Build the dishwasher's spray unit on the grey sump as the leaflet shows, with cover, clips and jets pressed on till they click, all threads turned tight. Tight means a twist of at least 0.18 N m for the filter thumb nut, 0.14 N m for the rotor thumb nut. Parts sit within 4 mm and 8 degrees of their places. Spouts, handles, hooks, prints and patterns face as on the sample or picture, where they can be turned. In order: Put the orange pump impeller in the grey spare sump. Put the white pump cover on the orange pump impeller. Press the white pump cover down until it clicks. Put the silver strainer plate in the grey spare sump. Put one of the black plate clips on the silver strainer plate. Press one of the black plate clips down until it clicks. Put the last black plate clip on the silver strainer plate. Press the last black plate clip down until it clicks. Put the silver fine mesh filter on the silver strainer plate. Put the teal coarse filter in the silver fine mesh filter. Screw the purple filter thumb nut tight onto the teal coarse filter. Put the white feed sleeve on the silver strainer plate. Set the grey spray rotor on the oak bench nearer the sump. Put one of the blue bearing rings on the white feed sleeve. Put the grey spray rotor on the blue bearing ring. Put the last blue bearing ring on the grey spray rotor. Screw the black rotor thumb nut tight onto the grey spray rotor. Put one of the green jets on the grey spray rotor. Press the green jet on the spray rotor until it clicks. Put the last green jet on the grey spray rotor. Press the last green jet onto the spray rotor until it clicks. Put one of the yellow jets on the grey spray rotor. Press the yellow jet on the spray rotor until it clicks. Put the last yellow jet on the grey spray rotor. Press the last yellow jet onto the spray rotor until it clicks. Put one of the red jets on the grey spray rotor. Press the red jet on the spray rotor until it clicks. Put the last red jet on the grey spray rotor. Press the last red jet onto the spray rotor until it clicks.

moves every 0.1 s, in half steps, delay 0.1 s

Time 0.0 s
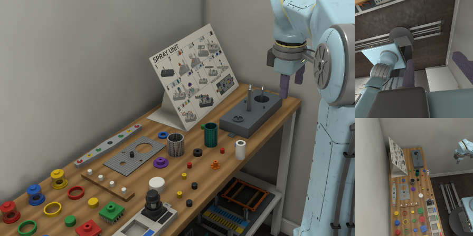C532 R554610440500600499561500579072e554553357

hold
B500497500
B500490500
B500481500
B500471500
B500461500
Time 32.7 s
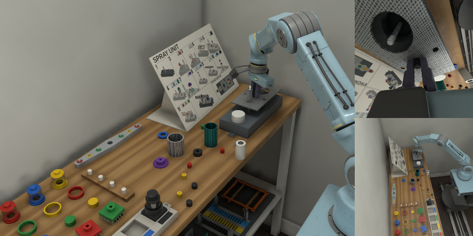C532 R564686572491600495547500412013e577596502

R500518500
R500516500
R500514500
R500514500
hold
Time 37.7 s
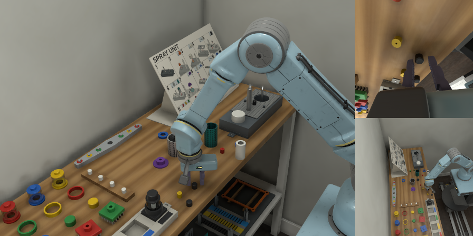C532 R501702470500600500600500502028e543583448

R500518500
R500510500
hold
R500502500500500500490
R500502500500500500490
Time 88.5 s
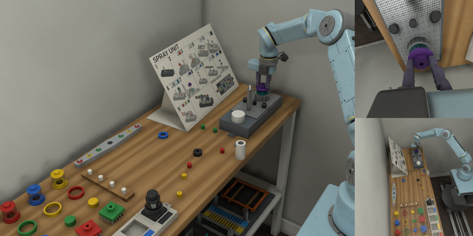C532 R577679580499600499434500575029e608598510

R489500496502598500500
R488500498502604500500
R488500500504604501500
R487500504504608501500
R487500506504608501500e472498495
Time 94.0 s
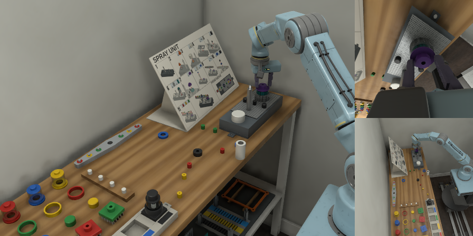C532 R570680581500600501596500528039e586597506

R509500483500386498500
R512502488500388498500
R514500490498388500500
R516500493498392500500
R517500495500390498500
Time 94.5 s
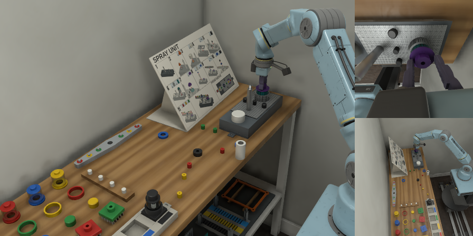C532 R573680578499600500524500597039e597594506

R516500499500392498500
R516502503498398500500
R515502507498402500500
R513500508498412500500
R505500509500430500500
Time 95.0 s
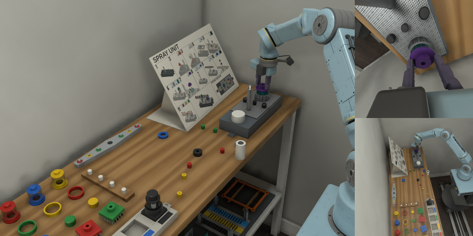C532 R577680579499600499436500577039e606596509

R500502510500448500461
R499500506500474500500
hold
R500498500500500500500
hold
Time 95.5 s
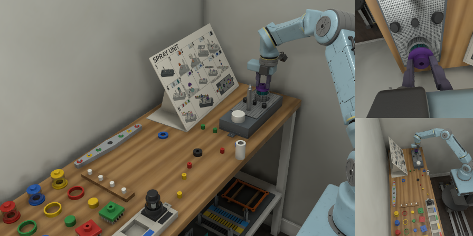C532 R577680580499600499419499559029e607598510

R500498500
hold
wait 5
R498498498500522500500
R495498495500546500500
R493498495500568500500
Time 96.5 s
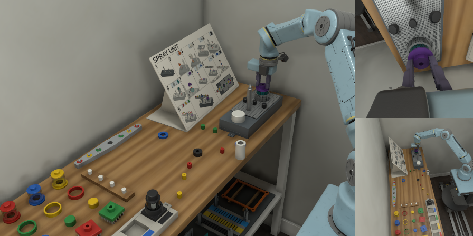C532 R577680580499600499430500572028e606597509

R491498494502584500500
R489498496502596500500
R488498498502602502500
R487498502502606502500
R487496504502608500500e471496493
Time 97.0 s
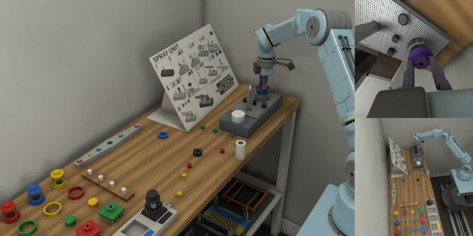C532 R574680579499600500512500599028e598595507

R489496506502610500500
R488496508504610501500
R492496511504612499500
R494496513502614500500
R497496516502616500500
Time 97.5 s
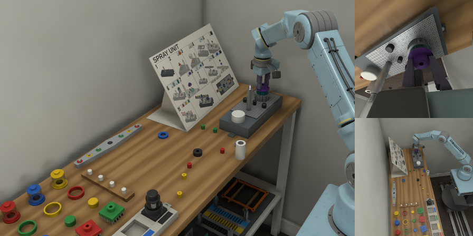C532 R571680581499600500592500540028e588597506

R499496516502616498500
R503494515502614498500
R505494515502616500500
R510494514502616500500
R512494512502616500500
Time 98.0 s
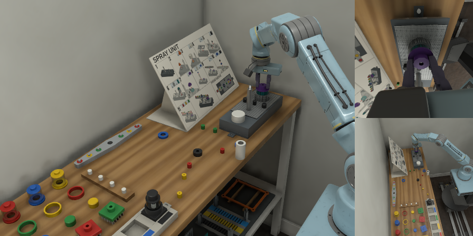C532 R572681584501600500577500436028e580602507

R513494508502614500500
R515494507502616500500
R516494503500616500500
R516494499500614500500
R515492497502614500500
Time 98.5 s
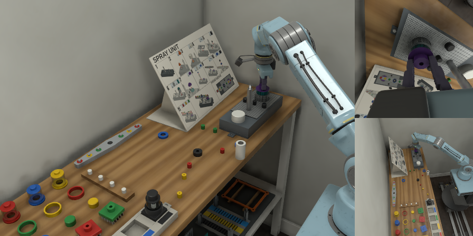C532 R575681586501600499471499404028e573606507

R513492494502616500500
R512492490502616502500
R508492489502614502500
R506492487500616502500
R502492486500616502500
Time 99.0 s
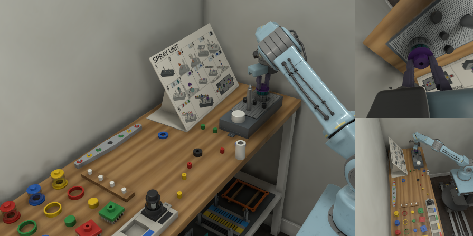C532 R578681583500600499404499471028e565609505

R500492486500610502500
R498492487502600502500
R495492491502584500500
R495492493500564500511e473522493
R497490495500542502500e478522496
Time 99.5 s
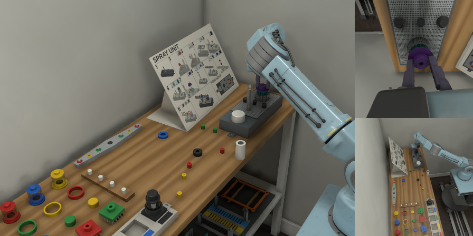C532 R578681580499600499415500553031e557615502

R496496497
R498502500500502500500
hold
R502502500500486500500
R508502499500464500500
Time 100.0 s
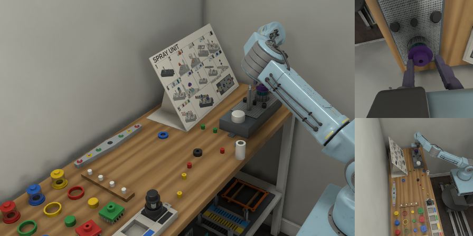C532 R578680580499600499418499557039e556616502

R509502504500440500500
R508500510500422500500
R505500515498406498500
R501502516498394498500
R497502518500386498500
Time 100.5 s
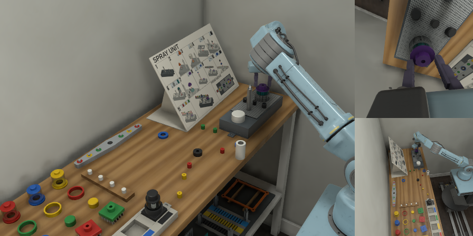C532 R579680583500600498401500483039e564611505

R493500517500386500500
R489498514498386500500
R488500512498384498500
R484500509500384498500
R483500505500384500500
